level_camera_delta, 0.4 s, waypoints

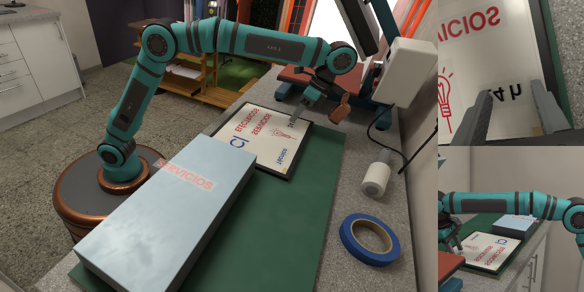R 292 425 713, -35 94 1, 48 17 86, 44. Camera 474, 3 63 78, 100 -5 0

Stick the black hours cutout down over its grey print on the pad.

R497493495495499492500
